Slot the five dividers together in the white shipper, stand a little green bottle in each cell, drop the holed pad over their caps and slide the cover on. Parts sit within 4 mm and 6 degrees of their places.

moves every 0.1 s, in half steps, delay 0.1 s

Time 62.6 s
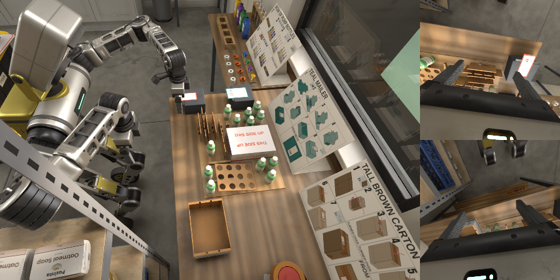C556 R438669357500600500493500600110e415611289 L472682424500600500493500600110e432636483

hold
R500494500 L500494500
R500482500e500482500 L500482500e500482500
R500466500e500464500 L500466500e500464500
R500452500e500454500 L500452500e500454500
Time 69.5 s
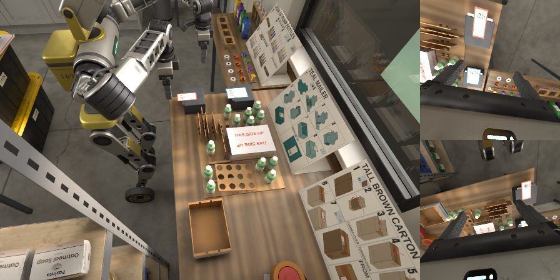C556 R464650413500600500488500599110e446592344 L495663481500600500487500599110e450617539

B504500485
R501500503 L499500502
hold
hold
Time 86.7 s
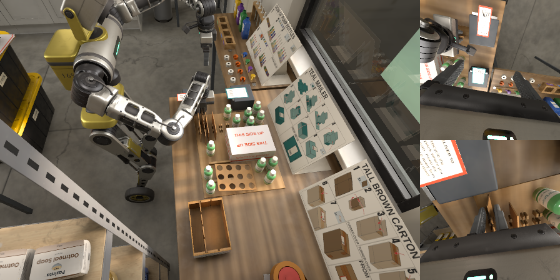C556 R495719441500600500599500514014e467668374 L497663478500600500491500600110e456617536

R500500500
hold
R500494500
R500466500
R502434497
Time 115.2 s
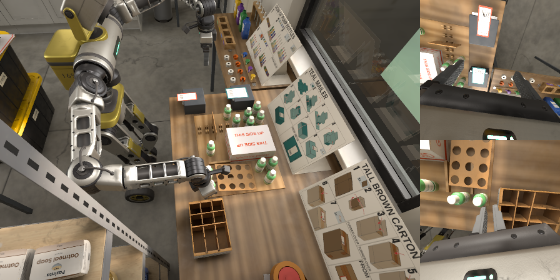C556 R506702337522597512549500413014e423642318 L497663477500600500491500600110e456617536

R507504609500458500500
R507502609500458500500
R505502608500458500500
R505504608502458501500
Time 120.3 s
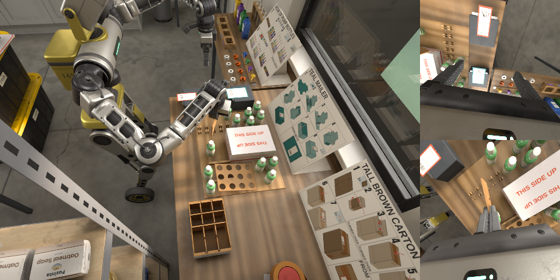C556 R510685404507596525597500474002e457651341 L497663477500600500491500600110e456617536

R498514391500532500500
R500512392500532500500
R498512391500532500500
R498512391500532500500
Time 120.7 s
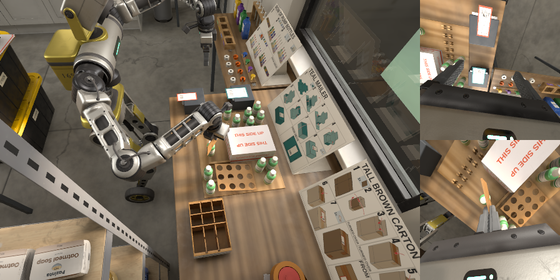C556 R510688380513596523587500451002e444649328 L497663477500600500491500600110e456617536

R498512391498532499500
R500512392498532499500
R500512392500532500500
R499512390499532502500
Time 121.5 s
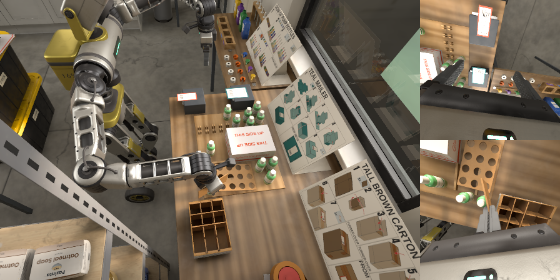C556 R509693332522597515554501416002e425641318 L497663478500600500491500600110e456617536

R498510391500532500500
R498512391500532500500
R498516396498530499500
R498520415498526499500
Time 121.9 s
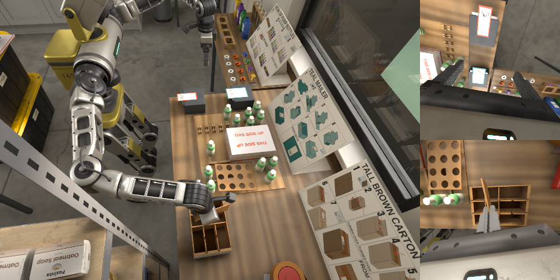C556 R508696308524597509532501405002e424641318 L497663478500600500491500600110e456617536

R499520436497520501500
R500516465499512502500
R500510488500506500500
hold
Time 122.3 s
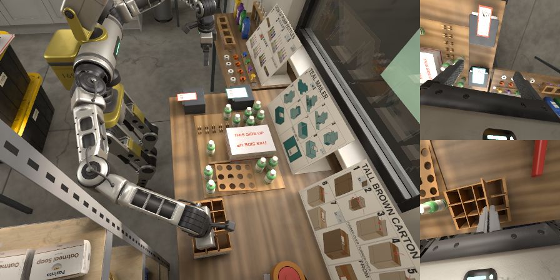C556 R508700294525597505517500401002e428643319 L497663477500600500491500600110e456617536

hold
hold
R506508501498500508500
R508514502498500515500
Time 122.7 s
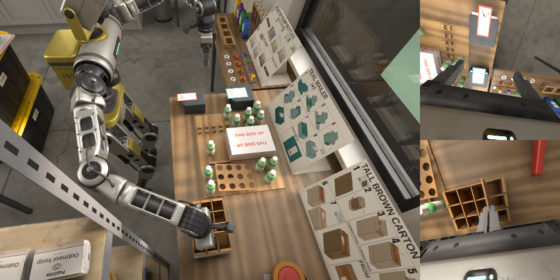C556 R508700293526597504516500401002e427643319 L497663478500600500491500600110e456617536

R507514504498500511500
R502512501
R502508501
R506506501
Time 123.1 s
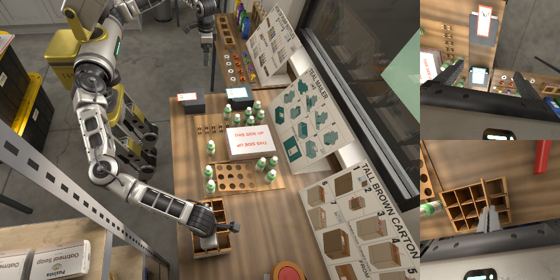C556 R509703294519598503516500401002e433646322 L497663478500600500491500600110e456617536

R504506500500500496500
R498508499501500494500
R494510499502500492500
R496510500501500491500
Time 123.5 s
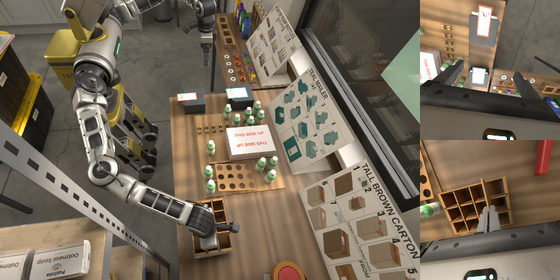C556 R510705294521598503516500401002e432646321 L497663478500600500491500600110e456617536

R497518498501500494500
R498526499
R500530500
R500530500
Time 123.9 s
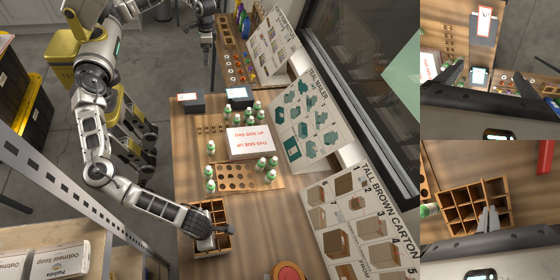C556 R509709294526597505516500401002e429647320 L497663478500600500491500600110e456617536

R497532501
R500534500
R500534500
R500532500
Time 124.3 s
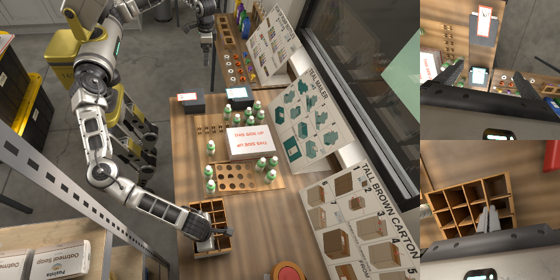C556 R509716294525597505516500401002e430649321 L497663478500600500491500600110e456617536

R500518500
R500506500
Re498490499
hold
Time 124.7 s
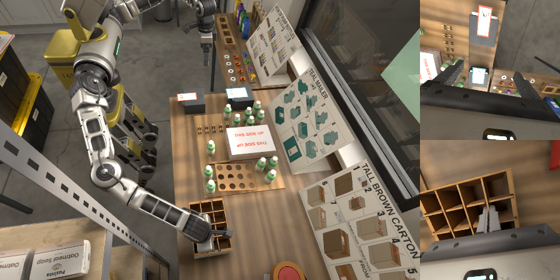C556 R509720294526597505516500401002e431651322 L497663478500600500491500600110e456617536

hold
hold
R500500500500500500512
hold
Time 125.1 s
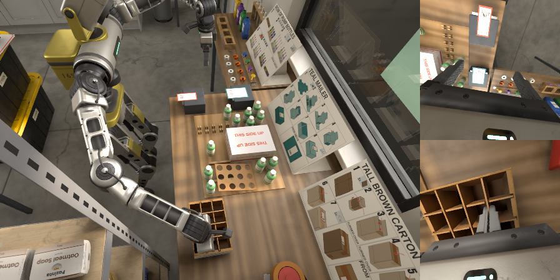C556 R509720294526597504516500401002e431650322 L497663478500600500491500600110e456617536

hold
hold
R500496500
R500478500
R504458505500500500504
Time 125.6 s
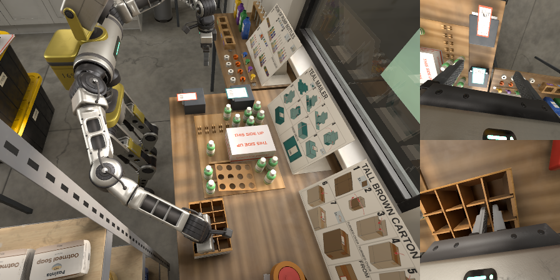C556 R509720294526597505516500401014e431650322 L497663478500600500491500600110e456617536

R525442524501504494500
R549438546501510487503
R566452565500512484500
R575470573502512485503
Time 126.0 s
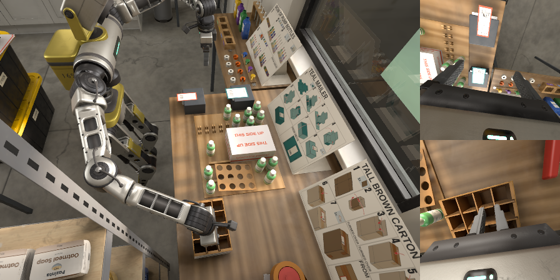C556 R514709299530595504513500401021e430646320 L497663477500600500491500600110e456617536

R579482578502512485500
R579484578501512482504
R579484578501512482500
R579486578500512484503
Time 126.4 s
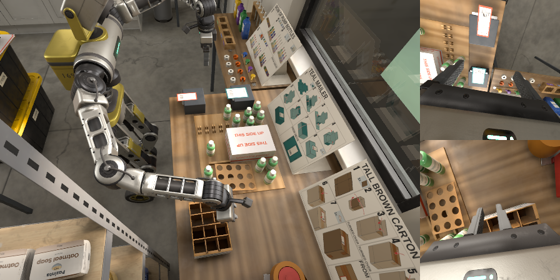C556 R531703315542591501503500400028e436648324 L497663478500600500491500600110e456617536

R579486578499514483500
R579484578499514483504
R580482576499512483500
R578484575498512485503
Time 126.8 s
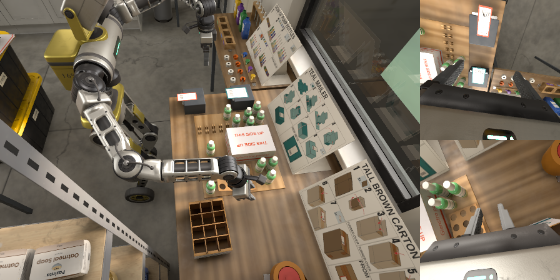C556 R548700333553585496493500400035e447652331 L497663477500600500491500600110e456617536

R577486577498512485500
R576490576498512485500
R563498562498510485500
R546506544497508489500
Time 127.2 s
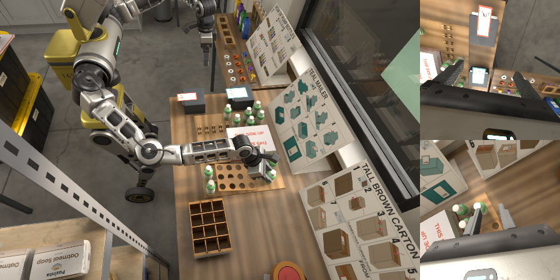C556 R566697349562578490484500401038e460654345 L497663478500600500491500600110e456617536

R526510523499504495500
R511508509499502497503
R500506500
R498504499
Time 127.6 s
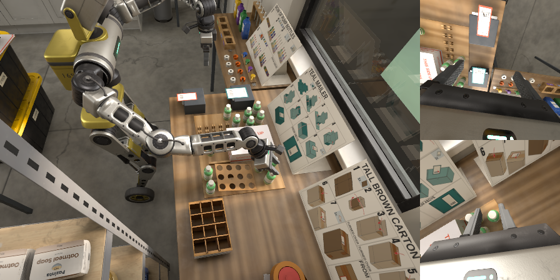C556 R572698356565575487481500402038e465654353 L497663478500600500491500600110e456617536

hold
hold
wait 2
R500518500
R500534500501500498500
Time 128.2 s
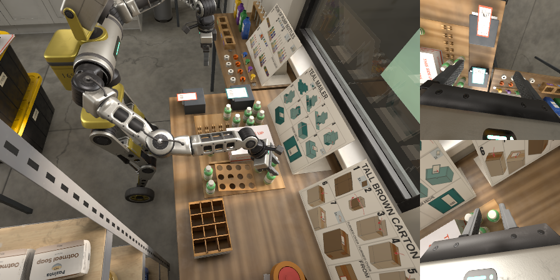C556 R572699356565574487480500402041e465655353 L497663478500600500491500600110e456617536

R502542501
R500540500
R499530502
R499520502
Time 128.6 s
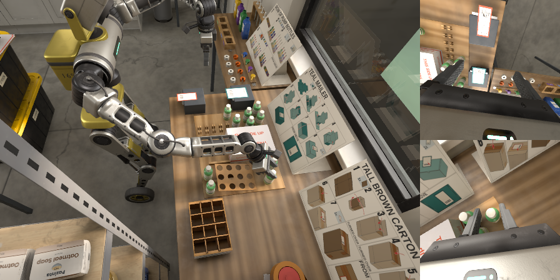C556 R572707356566574487480500402041e465658355 L497663478500600500491500600110e456617536

R500512500
hold
hold
R500500500500500500474
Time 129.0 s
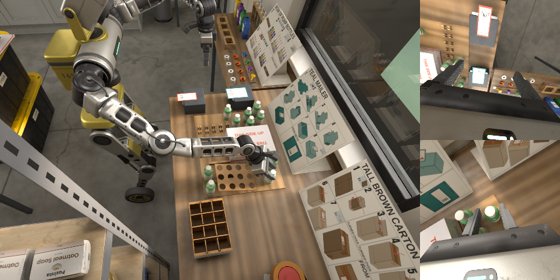C556 R572710356566574487480500402041e465659356 L497663478500600500491500600110e456617536

hold
hold
hold
R500494500
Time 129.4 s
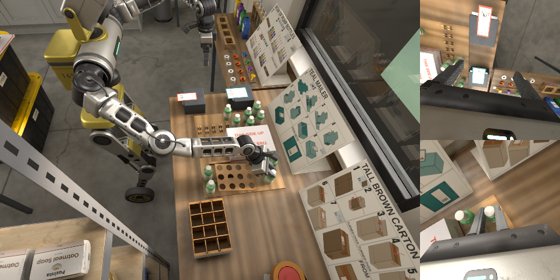C556 R572710356566574487480500402021e465659356 L497663478500600500491500600110e456617536

R500466500500500500493
R496434495500500500504
R479426473500506500500
R463436449500514500500
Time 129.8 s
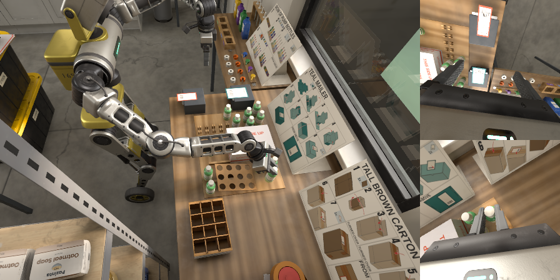C556 R571700355566574486480500402021e464656353 L497663478500600500491500600110e456617536

R449458430502516501500
R439476419502516501500
R435488414500518500500
R435492414500518500500
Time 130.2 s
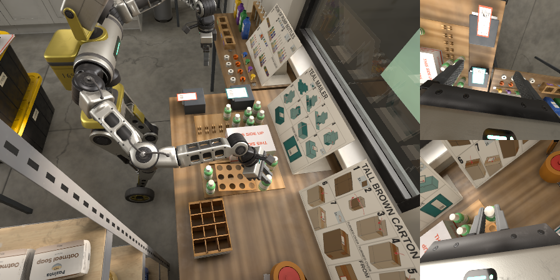C556 R560692339564574479468501405021e455653339 L497663477500600500491500600110e456617536

R437492415500518500500
R437492415500518500500
R437492415500516500500
R437492415500516500500
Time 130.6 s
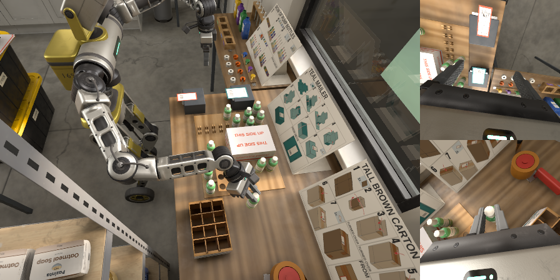C556 R545690321560574470456501410021e442650328 L497663478500600500491500600110e456617536

R436490417499516502500
R434492416499518502500
R434494416500518500500
R438496421500516500500
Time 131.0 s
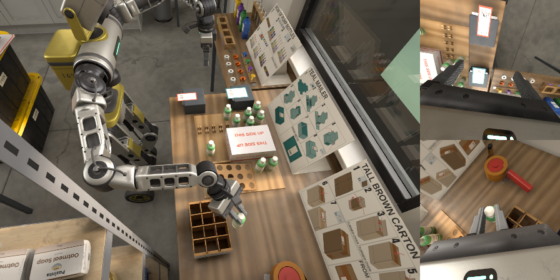C556 R531689302556574463444500417021e430645320 L497663478500600500491500600110e456617536

R450502435500512500500
R463508452500510500500
R481510474
R494508491500504500500
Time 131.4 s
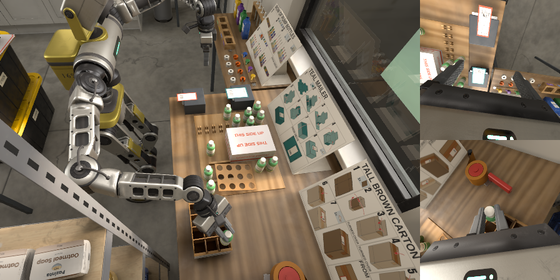C556 R521690289553574458437500422021e421640317 L497663477500600500491500600110e456617536

hold
hold
R500500500
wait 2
R500504500499498502500
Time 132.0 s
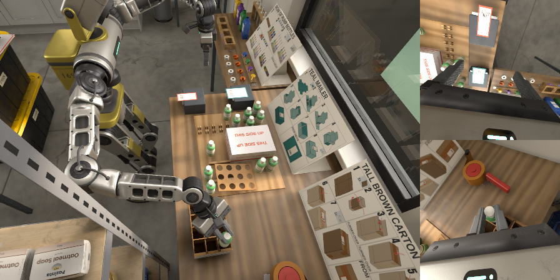C556 R521690289552574458436500423021e421640317 L497663477500600500491500600110e456617536

R500512500
R500522500
R500528500
R501538503
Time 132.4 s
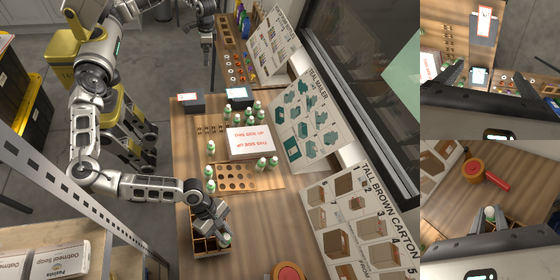C556 R521694289552574458437499422021e421640317 L497663477500600500491500600110e456617536

R499548502
R500554500
R500554500
R500546500
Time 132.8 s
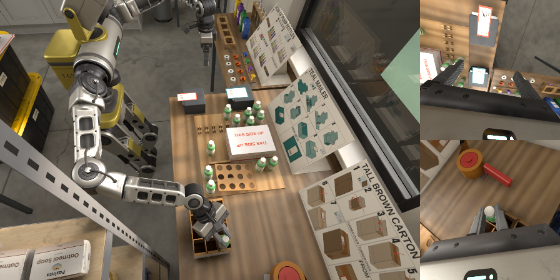C556 R521705289552574458437500422021e423643318 L497663477500600500491500600110e456617536

R500532500
R500518500
hold
hold
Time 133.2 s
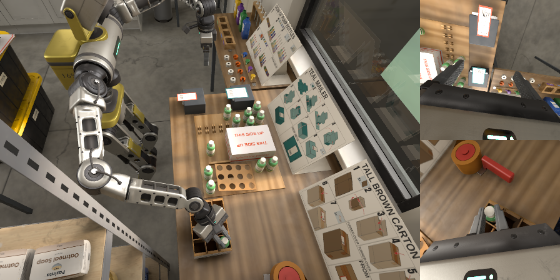C556 R521711289552574458437500422021e425646319 L497663477500600500491500600110e456617536

R498500499500500500510
R498500499500500500508
R500496500
R500478500
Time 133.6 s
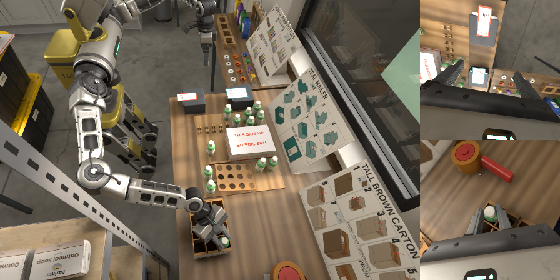C556 R521711289552574458437500422029e424646319 L497663478500600500491500600110e456617536

R504458505500498500500
R520446529502488501500
R539444556502478501503
R552460576500474500500
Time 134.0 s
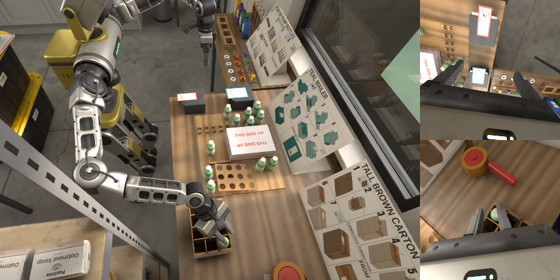C556 R524701293554575461442500419029e424644318 L497663477500600500491500600110e456617536

R559482587500474500503e536512515
R562494591500474500500
R564494592501474498500
R561496593500474500500
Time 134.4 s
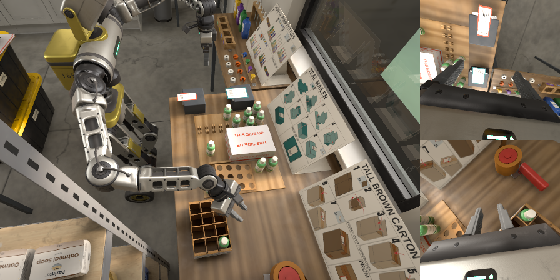C556 R537697312561575473459500409033e431646321 L497663478500600500491500600110e456617536

R561496593500474500500
R562496591501474498500
R560496590501474498503
R559494592500474500500
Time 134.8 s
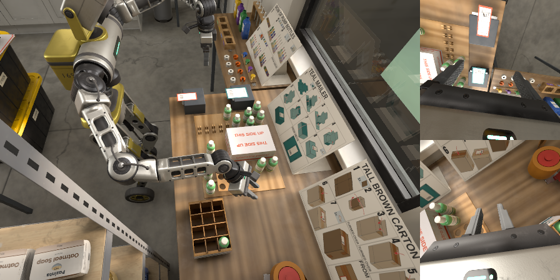C556 R550696332565575486478500402033e442651328 L497663478500600500491500600110e456617536

R559496592500474500500
R559496592500474500500
R559496592500474500503
R559498592501474498500
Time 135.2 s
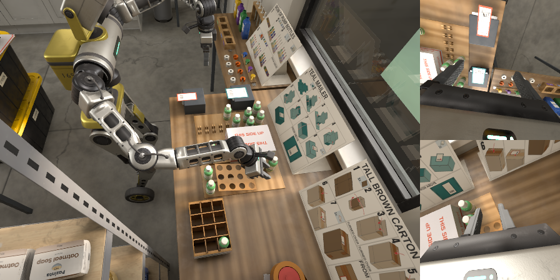C556 R564695352566575499498500400039e454654339 L497663477500600500491500600110e456617536

R557502588501476498500
R545508572498480499500
R532514552498484499500
R517514526
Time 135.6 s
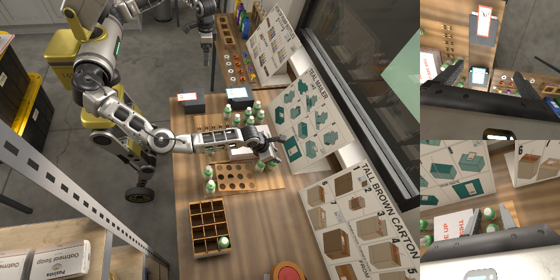C556 R575696370566575510515500401039e466654354 L497663478500600500491500600110e456617536

R506508509501496498500
hold
R498502499500500500500
hold
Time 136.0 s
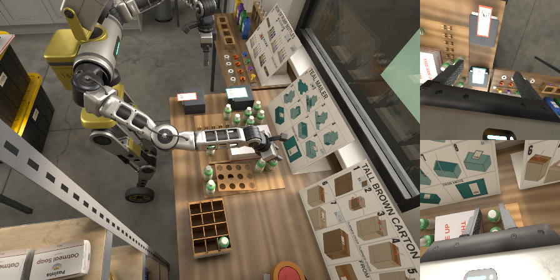C556 R576698372566574512518500402039e468654358 L497663477500600500491500600110e456617536

hold
hold
R502518501
R503538499
R500546500
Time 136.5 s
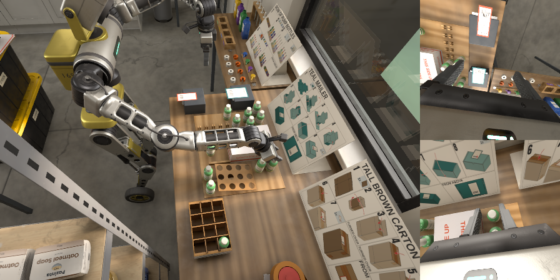C556 R576699372566574512518500402039e468655359 L497663478500600500491500600110e456617536

R500540500
R500530500
R500520500
R500512500
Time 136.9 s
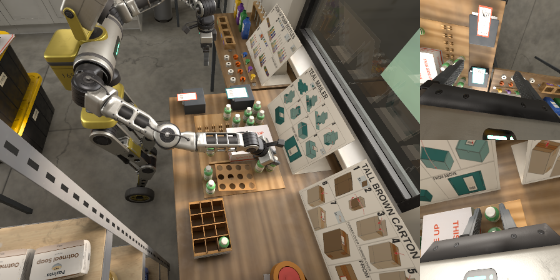C556 R576708372566574512518500402039e468657362 L497663478500600500491500600110e456617536

hold
hold
R500500500499500502476
hold
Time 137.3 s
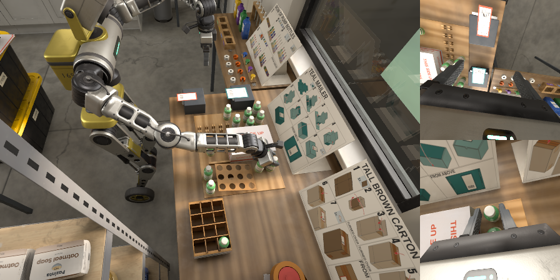C556 R576710372566574512518500402039e469658363 L497663478500600500491500600110e456617536

R500500500500500500500
hold
R500498500500500500493
R500490500500500500504
R500478500
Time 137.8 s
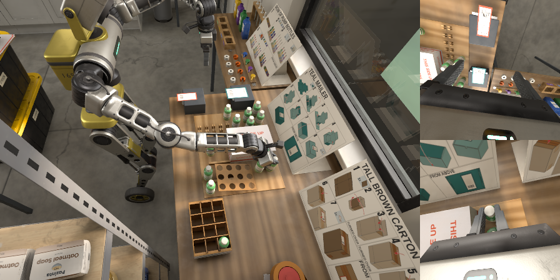C556 R576710372566575512518500402021e469658363 L497663478500600500491500600110e456617536

R500462500
R500450500
R501442498
R496440495500502500500
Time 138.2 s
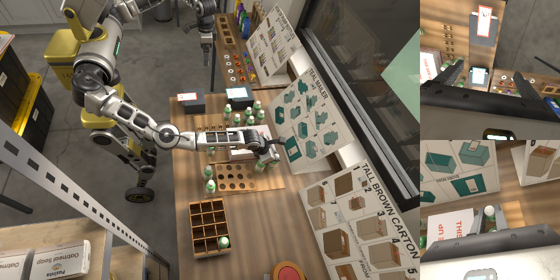C556 R576702372566574512518500402021e468655360 L497663478500600500491500600110e456617536

R478440470500508500500
R457444444500516500500
R442464423500520500500
R432486415502520501500
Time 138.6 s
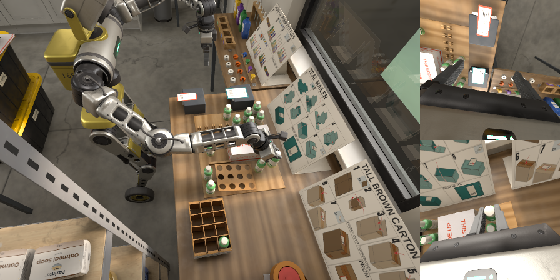C556 R572689366566574507511500401021e464651349 L497663478500600500491500600110e456617536

R430498411502520501500
R431500409500520500500
R430500411500520500500
R430500411500520500500
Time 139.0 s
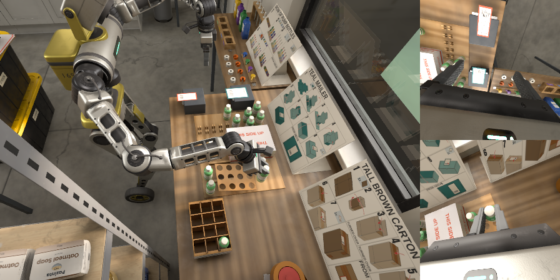C556 R557687347567574497496500400021e449650333 L497663477500600500491500600110e456617536

R430500411500520500500
R430500411500520500500
R428500410501520503500
R430500411502520501500
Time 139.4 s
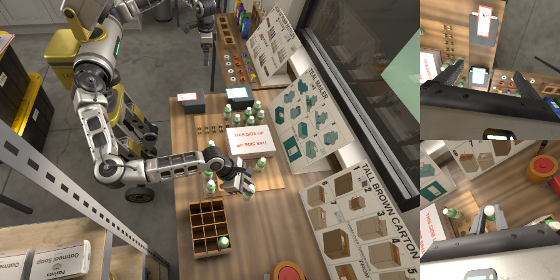C556 R541687327566574487481500402021e434646322 L497663477500600500491500600110e456617536

R430500411500520500500
R431502414500518500500
R443508428499516502500
R458512446499512502500
